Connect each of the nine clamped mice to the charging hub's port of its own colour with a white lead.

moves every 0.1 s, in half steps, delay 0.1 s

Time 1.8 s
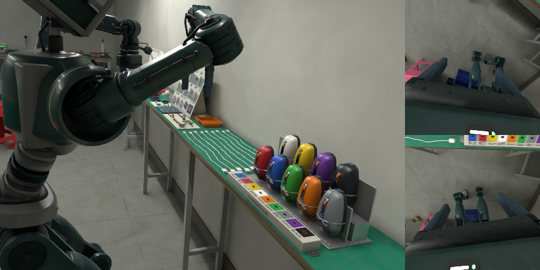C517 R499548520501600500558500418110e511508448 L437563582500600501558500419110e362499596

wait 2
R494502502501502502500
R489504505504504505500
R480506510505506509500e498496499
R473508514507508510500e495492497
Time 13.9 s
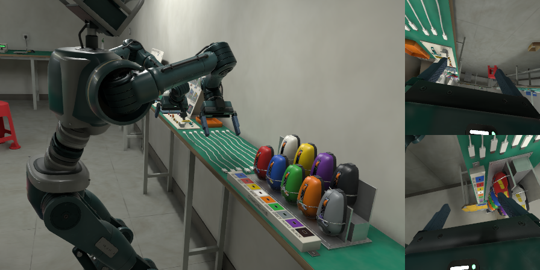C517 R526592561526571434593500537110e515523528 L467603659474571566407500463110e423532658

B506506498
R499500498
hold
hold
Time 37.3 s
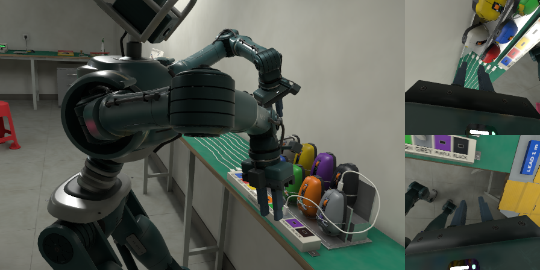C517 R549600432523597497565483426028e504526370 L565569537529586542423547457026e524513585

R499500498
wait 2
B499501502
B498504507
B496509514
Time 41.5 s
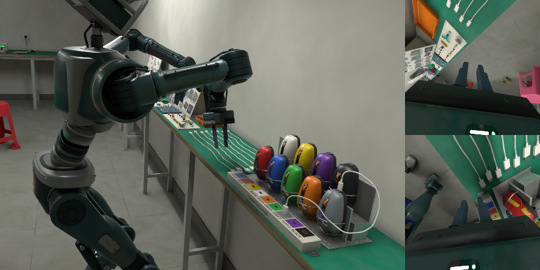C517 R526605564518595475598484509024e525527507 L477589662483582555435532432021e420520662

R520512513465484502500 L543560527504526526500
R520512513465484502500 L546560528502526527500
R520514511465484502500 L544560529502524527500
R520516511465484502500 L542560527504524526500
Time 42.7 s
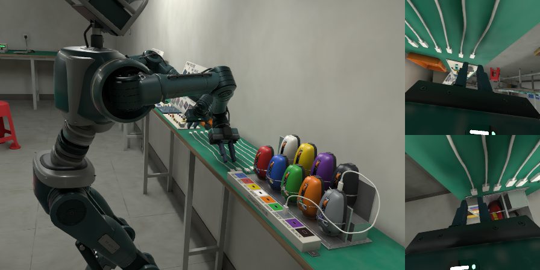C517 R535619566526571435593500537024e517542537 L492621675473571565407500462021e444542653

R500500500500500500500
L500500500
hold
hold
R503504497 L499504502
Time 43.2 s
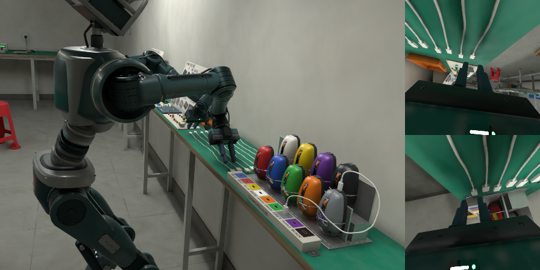C517 R535619566526571435593500537024e517542537 L492621675473571565407500462021e444542653

R506508492 L498508507500502500500e493510506
R511512486500502500500 L499516511e490522509
R512516484 L498520513500504500500e492522509
R511518486500502500500 L498522513e493518506
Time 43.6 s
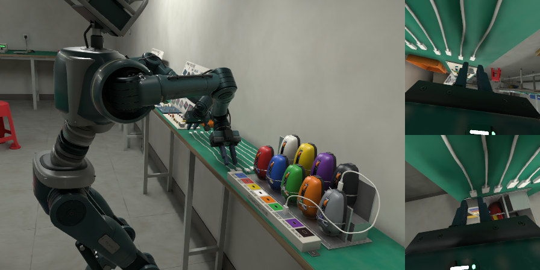C517 R536621564526571434593500537024e518543536 L492623677474571566407500463021e443545654

R507520488 L498522509e495516504
R504518493500502500500 L500518506e500510500
R503518495 L499516504
R501512498 L499512502
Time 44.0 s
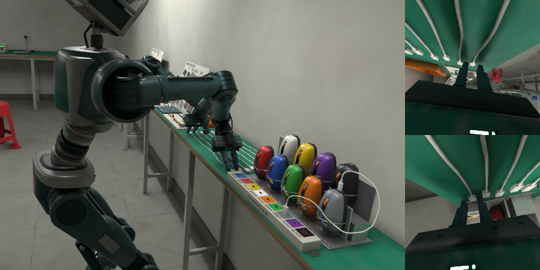C517 R538625562525571434593500536024e519545535 L491627679475571566407500464021e442548655

R501508498 L498510501
hold
hold
R500504500498500501476 L500504500499500498479
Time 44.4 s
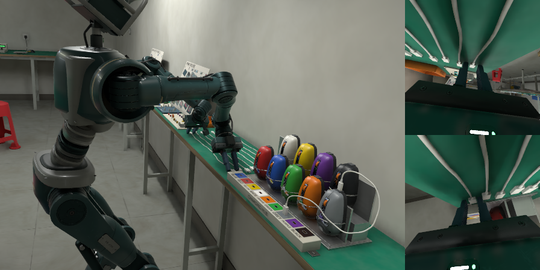C517 R538626561525571434593500535024e519546535 L491628679475571566407500464021e442549654

hold
hold
hold
hold
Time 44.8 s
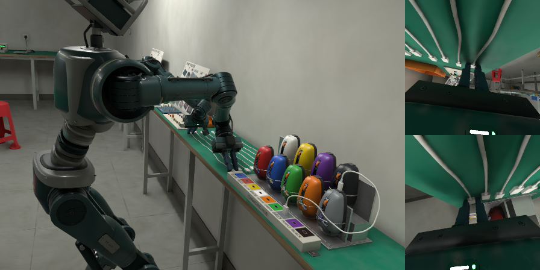C517 R538626561525570434594500535015e519547536 L491628679475571566407501464011e442549654

hold
R498496499501500502500 L502498499
R496488501502500501500 L501488498
R495472504504502501500 L500472494499498498500
R493458504506504500500 L499456490499494496500
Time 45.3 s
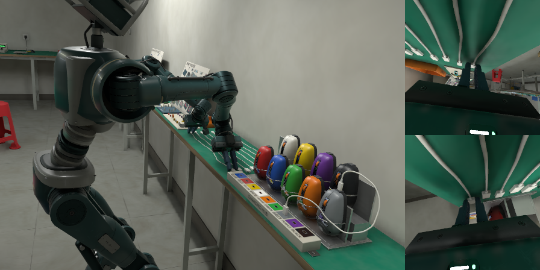C517 R538625562525571434593500536015e519546535 L491626678475571566407501464011e442548655

R492446502512506498500 L498446480499490490500
R489444499516506499500e510446464 L498440471498488486500
R488442493522510498500 L499436461499484482500
R484442488529512498500 L498434452498478478500e490462503
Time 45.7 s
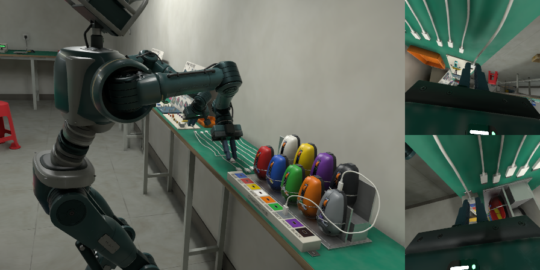C517 R536614562523577441595496532015e521537530 L491615674477573564410508458011e439542657

R485442484533514499500 L501434446499474475500e490462501
R484444482535516498500 L500436444498474473500e493462498
R485442484535516498500 L499438442498474471500e493466498
R483442484535516498500 L501436441498474471500
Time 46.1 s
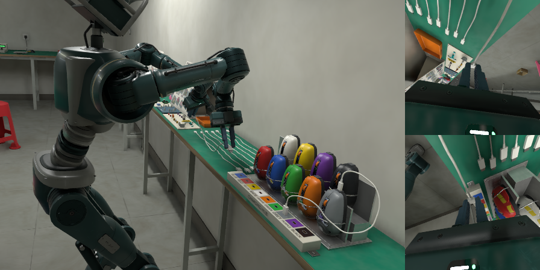C517 R533603559520588456597489522015e524526514 L491603664480577560420522444011e437534657

R485442484535514500500 L502436443496474474500
R485444484535514500500 L502436443496472474500e495462491
R487444485537516497500 L504438443498472471500e499452484
R490450486535516498500 L506442444498474471500e501454481
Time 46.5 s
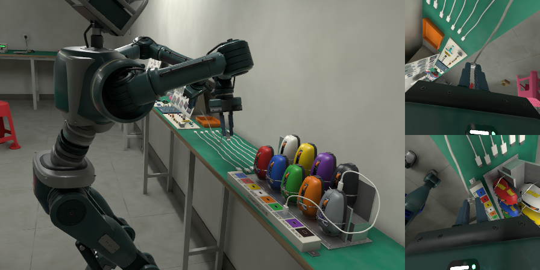C517 R529589555517597481598484506015e524520495 L492588651486582555441537429011e435528656

R495456489535516498500 L511450447498474471500e504462480
R499462490535514498500 L516458447498474471500e507460475
R502466491535514498500 L518462449498474471500e508462472
R502468491535514498500 L518464449498474471500e510472476
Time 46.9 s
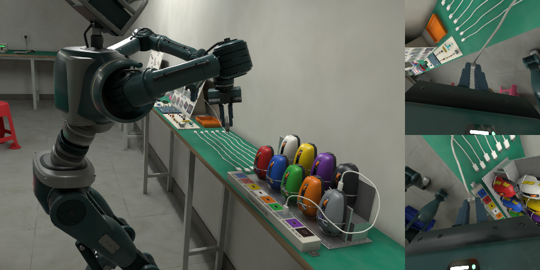C517 R528580553518598505598482491015e521519478 L495578640493585552464547419011e436518652

R503470491537516497500 L521466450498474471500e512480478
R503468491537516497500 L521466450496474472500e514482477
R503470491535514498500 L521466450498474471500e513480475
R504468493535514498500 L519464451498474471500
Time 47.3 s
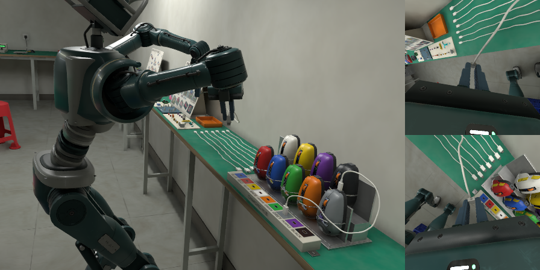C517 R529574551521594528596485476015e517523463 L499570629501587550490550414011e438513647

R504470493533512499500 L516470456499476475500
R504474493529510498500 L516472462498480480500
R502482493520508498500 L513482473497486484500
R501488498513506500500 L508488483499492490500
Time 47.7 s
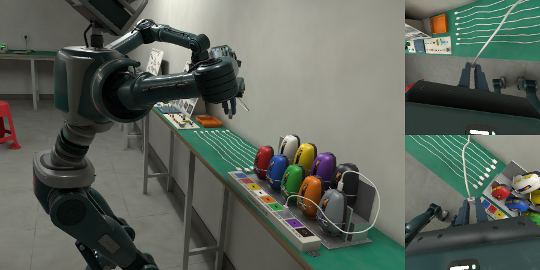C517 R529568549525586544594490466015e511530451 L502565621507586550510549414011e441510642

L504494493500496494500
hold
hold
hold
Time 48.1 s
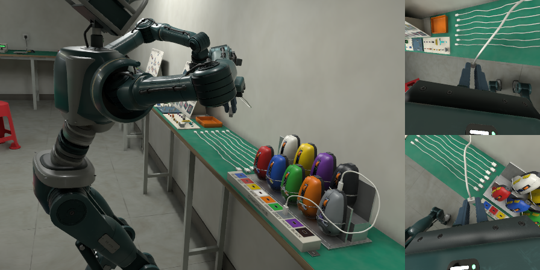C517 R530566549526583549593492463015e510531448 L503563619510586550516548414011e442509640

hold
R499500498
hold
hold
B502497495
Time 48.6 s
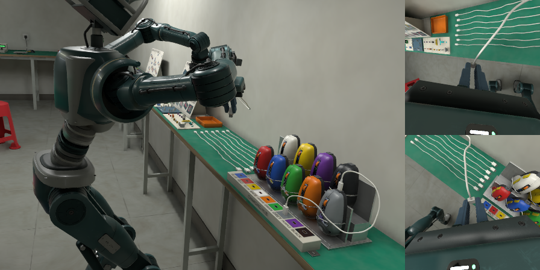C517 R529567549526584548593492464015e510531448 L503563619510586550516548414011e442509640

B504492486
B507487475
B509481466
B511476457
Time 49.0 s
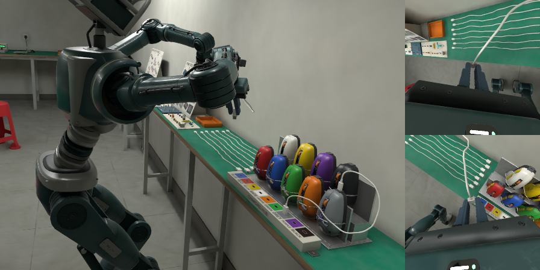C517 R533566541528584547591492459015e509531443 L511563612512586550512548413011e448509638

B513472449
B515468442
B516465437
B517462432
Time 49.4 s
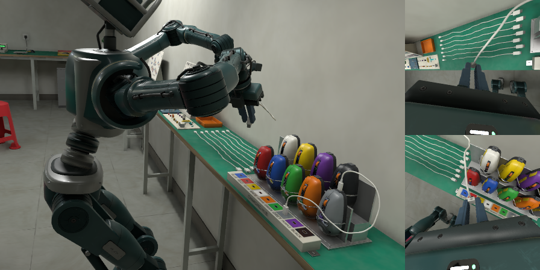C517 R543566515535584542584492446015e505531423 L531563588520586547499548412011e471509624

B518462430
B518460427
B518461428
B517461430
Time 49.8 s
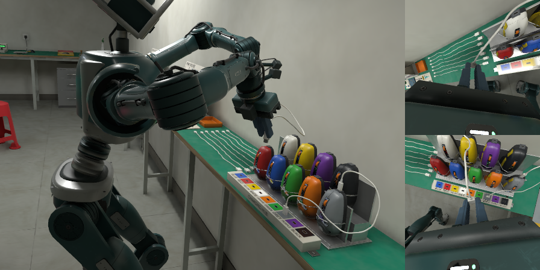C517 R550567478543584534571492430015e494531397 L553563552529586542481548415011e501509600

B517464434
B515466439
B514469444
B512473452
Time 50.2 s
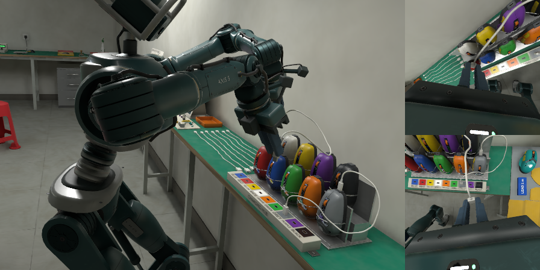C517 R549567443549584526557492418015e478531373 L566563516536586536465548420011e525509572

B511479460
B508484469
R501500502 B506489479
B503495490
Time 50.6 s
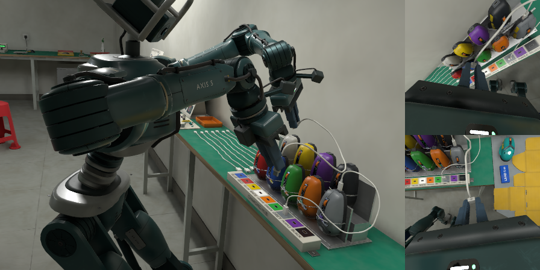C517 R545567424551584520547492412015e466531360 L571563494540586532457548424011e537509552

hold
hold
hold
hold
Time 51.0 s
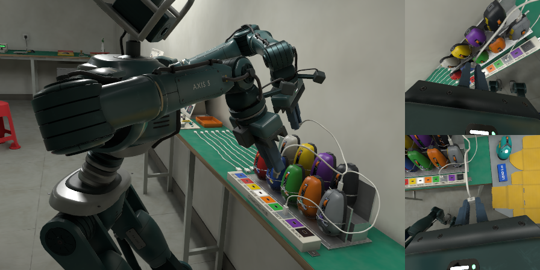C517 R545567422551584520546492412015e464531359 L571563492540586531456548424011e538509549

hold
hold
R503502497 L505500496498498499500
R507506494502500499500 L510500493494494495500
R512510490503502497500 L519502488491488490500
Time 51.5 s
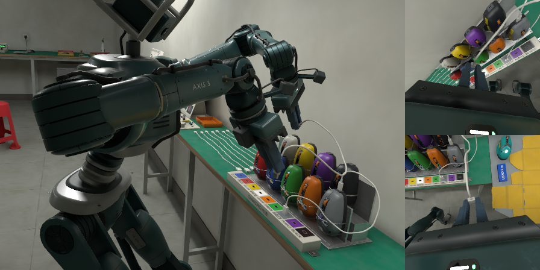C517 R545567422551584520546492412015e464531359 L571563492541586531457548424011e538509549

R517514487 L527504486488484487500
R521516481503504495500 L534504481485480484500
R523518479505504494500 L539504478482476480500
R525520478507502494500 L543502475479474479500
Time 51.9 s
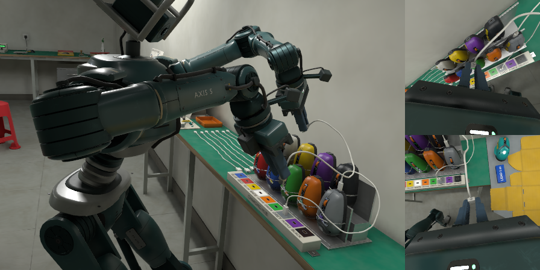C517 R548569419553582520545493411015e464533358 L577564489544585529470545416011e539510547

R525520478505502494500 L543502475479476479500
R527520477505504494500 L543502477480476481500
R525520480505504494500 L543504477479476479500
R525520478505504496500 L541502477479474479500e501506477
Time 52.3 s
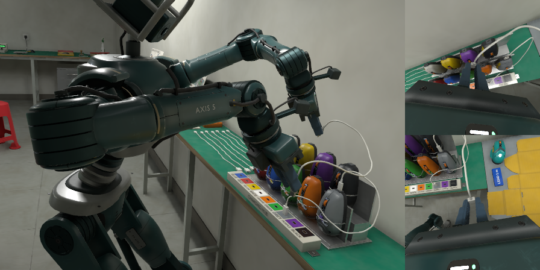C517 R554573414557579522543495410015e463536358 L585564484551582526492535407011e540512543

R525520478505504494500 L541502477479474479500e501506475
R527520477505502494500 L542502479480476481500e503510474
R525522478505502494500 L544506479480476481500e503514474
R527520477505504496500 L543512483481476479500
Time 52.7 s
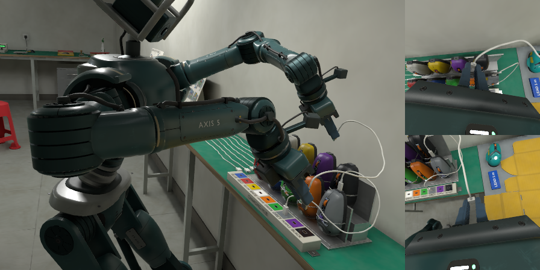C517 R559578410560576524541496409015e463538357 L594565480558577525514521403011e541514538

R525520478505504494500 L542520487482476480500
R525520480505504494500 L536530495485482484500
R525520478505504494500 L532536501486484488500
R523518481505502496500 L521536502491490492500
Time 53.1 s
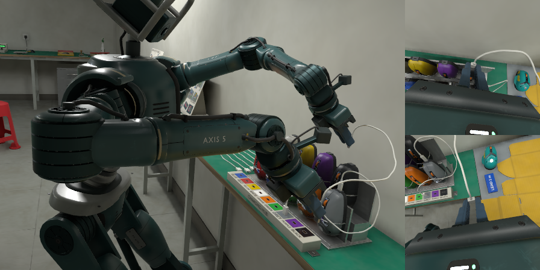C517 R564582405563573525538498408015e463540357 L603569477564572526532506405011e542519533

R520516484503502497500 L515532502496494495500
R513512488503502497500 L507524502
R508506493 L502514501
hold
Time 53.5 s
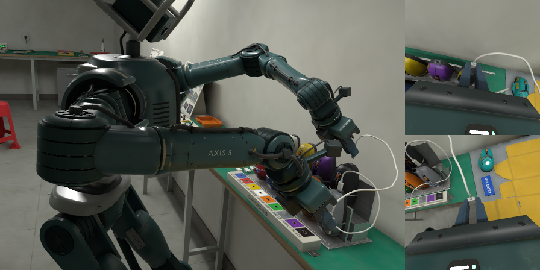C517 R568585402565571526537500407015e465541357 L606575478566570526537500407011e543523532

R502500499 L500502500
hold
hold
hold
L500502500
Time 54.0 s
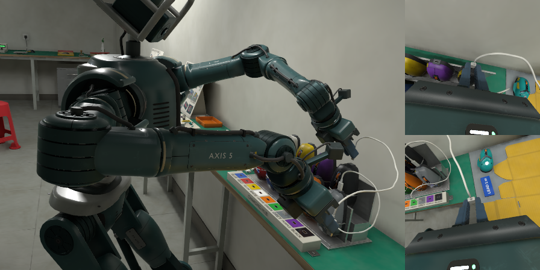C517 R569586401566571526537500407015e465541357 L606577478566570526537500407011e543523532

L498506501498500501500
L498510501
L500514500
L500516500
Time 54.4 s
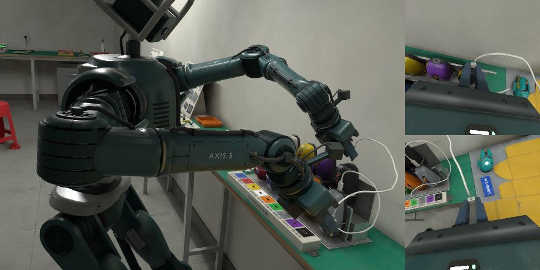C517 R569586401566571526537500407015e465541357 L606577478566571526537500407011e544524533

L499516498
L498516501
L498522501
L498526501e501504496
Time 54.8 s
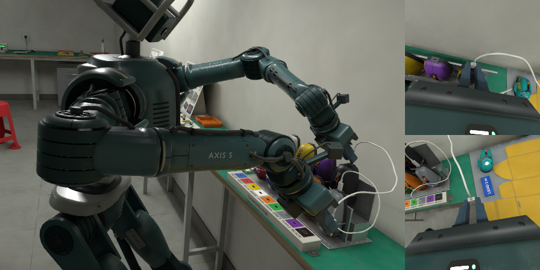C517 R569585401566571526537500407015e465541357 L606580478567570526537499407011e544525533

L498526501
hold
L500514500
L500506500
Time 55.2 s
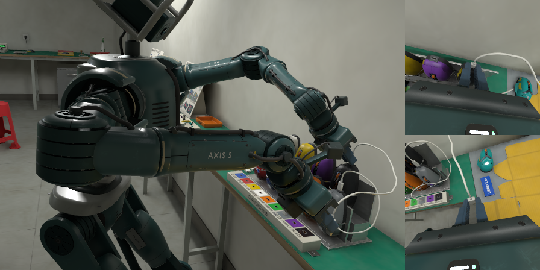C517 R569586401566571526537500407015e465541357 L606581478567569526537499407011e544525532

L500500500
L500496500
hold
hold
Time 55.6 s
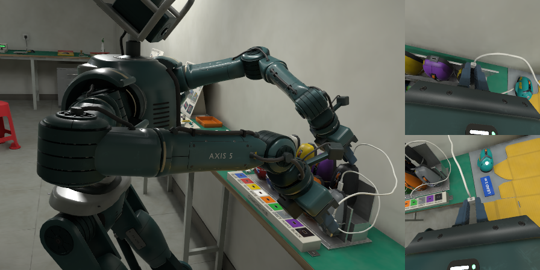C517 R569586401565571526537500407015e465541357 L606581478566571526537500407011e544525532

L500496500500500500515
hold
hold
hold
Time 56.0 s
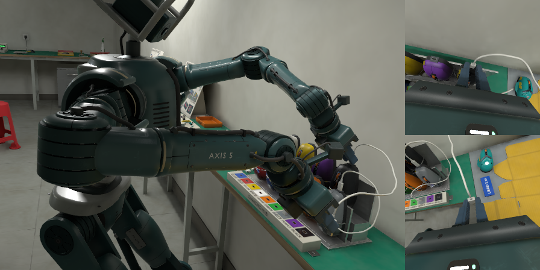C517 R569586401566571526537500407015e465541357 L606581478566571526537500407020e544525532

L500500500
hold
L498496499
L493492496
L484484494
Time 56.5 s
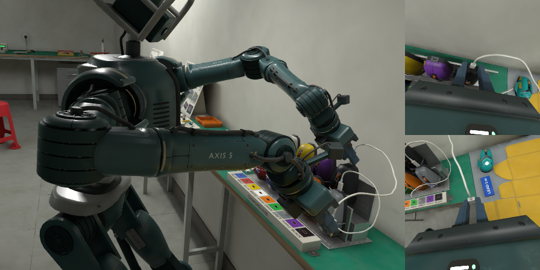C517 R569586401566571526537500407015e465541357 L606580478566571526537500407026e544525532

R499500502 L473476493502502499500
R499504511 L465470500502504501500
R497508526 L458468513506506505500
R497516545e520492504 L458474535509510510500
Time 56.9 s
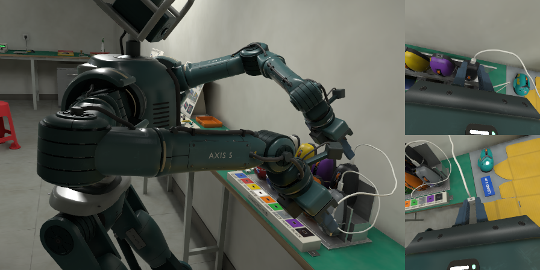C517 R569586402566571526537500407015e465541357 L602576476566571525536500407026e543521533

R495522566e531488507 L456484557513516515500
R495526581 L458492575515520516500
R493530590 L457496586518522518500e488476587
R494532592499500498500 L458498590518522520500e484478588
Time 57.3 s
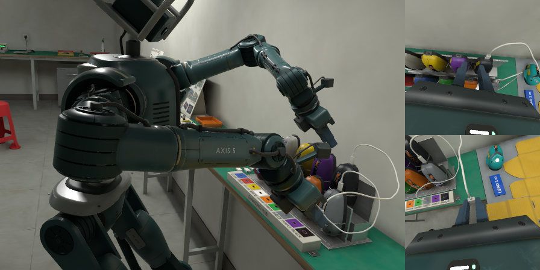C517 R568590415565571526537500407015e471539359 L592571487562574524524511404026e542516546

R493534594 L456498592521524521500
R494532593 L458498596521524521500
R500534590 L458500596521524521500
R511534580 L457500594518524520500
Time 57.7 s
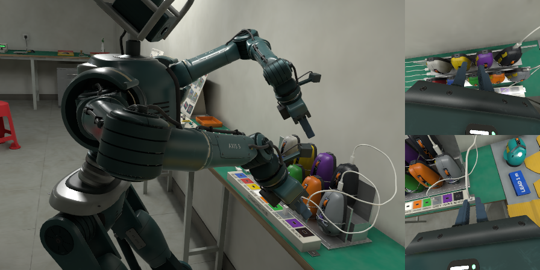C517 R567597434566571526537500407015e485541363 L583570505556579524505526404026e538512565

R522536568e571516543 L458500592518524520500e462502584
R531538554 L457498594521524521500e456502584
R532538536 L457498594521522521500e454508578
R528534523 L459498587518522520500e453514574
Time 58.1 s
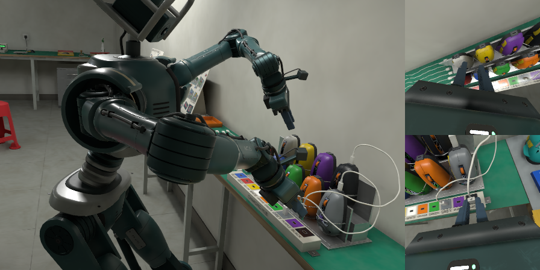C517 R571605449566571526537500407015e499544372 L574570525550583526484538409026e530513583

R519528513 L465498577515520516500
R510524505 L472498560512516513500
R504516501 L481498541511510507500
L488500524507506504500
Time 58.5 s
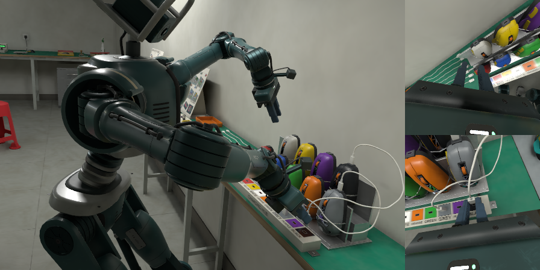C517 R575611452566571526537500407015e504548376 L566569541544585528466544417026e521517597

R500502500 L495500510503502503500
R500502500500502500500
L502500499
R500500500
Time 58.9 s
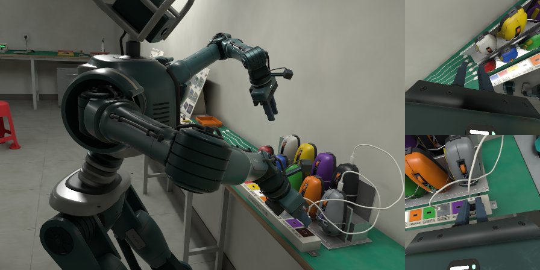C517 R575612452566571526537500407015e504549376 L565569544542586529463546419026e519517599

hold
R500500500
hold
R499504498
R499508498499500498500
R499512498
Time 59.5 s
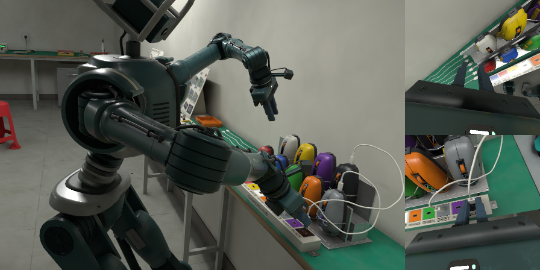C517 R575612452566571526536500407015e504550376 L565569544542586530463546419026e519517599

R500514500
R500514500
R498516501
R498518501
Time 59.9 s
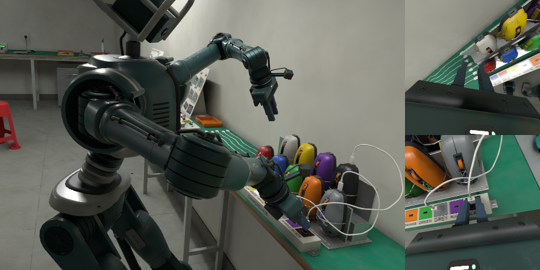C517 R575615452566570526536500407015e504552376 L565569544542586530463546419026e519517599

R498522499
R498526499
R498526499
R499522498
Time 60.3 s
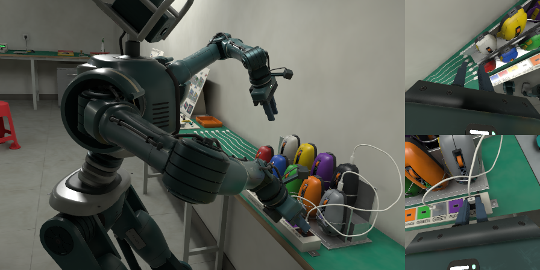C517 R575616452568569526536499407015e504554376 L565569544542586530463546419026e519517599

R500508500
R500504500
R500498500
R500496500
